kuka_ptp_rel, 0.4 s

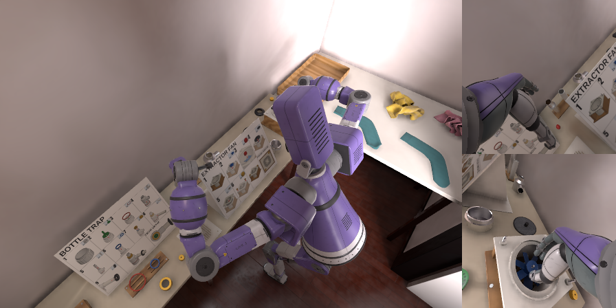R joints 92 86 -75 89 117 -56 -52, 462 -430 948, 0 0 -100, 71 71 0, 33, tips 15 21 125, 24 70 126, 6 69 125, -10 43 56. L joints 113 76 -50 115 91 -90 22, 446 300 1182, 0 0 -100, -96 30 0, 96, tips 15 12 123, 21 -106 124, 4 -106 125, -13 -107 122. Torso joints 434. Base. Camera -52 567 2097, 39 -42 -82, -75 -66 -2

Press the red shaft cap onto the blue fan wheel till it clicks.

R: PTP_REL {A1 6.05, A2 2.00, A3 7.67, A4 7.72, A5 -6.33, A6 -7.94, A7 17.09}
R: GRIP(35.3)
R: SET_index({index_x 0.0, index_y 1.4, index_z 0.0})
R: SET_middle({middle_x 0.0, middle_y 1.4, middle_z 0.1})
R: SET_ring({ring_x 0.0, ring_y -2.7, ring_z 7.9})
L: PTP_REL {A1 -0.02, A2 -0.04, A3 -0.02, A4 -0.06, A5 -0.03, A6 0.01, A7 -0.02}
